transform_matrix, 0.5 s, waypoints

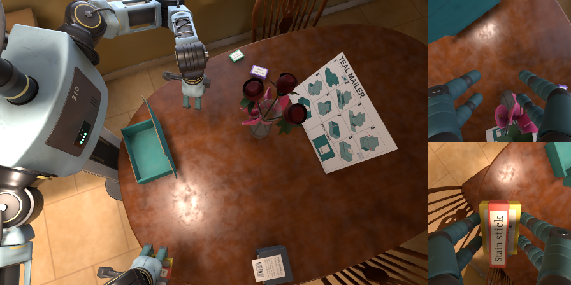R 376 -328 1157, 0 0 -100, 0 100 0, 47, tips 18 -31 131, 19 32 131, -19 32 131, -19 -31 131. L 373 182 1087, 0 -1 -100, 0 100 -1, 50, tips 19 33 131, 19 -33 131, -19 -33 131, -19 33 131. Base. Camera 489 -162 1825, -4 26 -96, 98 18 1
right matrix: -1.000 0.002 0.004 0.376 0.002 1.000 -0.003 -0.328 -0.004 -0.003 -1.000 1.157; gripper: 0.047; thumb: 0.018 -0.031 0.131; index: 0.019 0.032 0.131; middle: -0.019 0.032 0.131; ring: -0.019 -0.031 0.131
left matrix: -1.000 -0.003 0.000 0.373 -0.003 1.000 -0.005 0.182 0.000 -0.005 -1.000 1.087; gripper: 0.050; thumb: 0.019 0.033 0.131; index: 0.019 -0.033 0.131; middle: -0.019 -0.033 0.131; ring: -0.019 0.033 0.131
base: 0.000 0.000 0.000

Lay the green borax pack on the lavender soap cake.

right matrix: -1.000 0.002 0.002 0.377 0.002 1.000 0.002 -0.334 -0.002 0.002 -1.000 1.155; gripper: 0.032; thumb: 0.018 -0.024 0.130; index: 0.019 0.021 0.129; middle: -0.019 0.022 0.129; ring: -0.019 -0.020 0.129
left matrix: -1.000 -0.003 -0.001 0.374 -0.003 1.000 0.000 0.175 0.001 0.000 -1.000 1.087
base: 0.000 0.028 -0.041
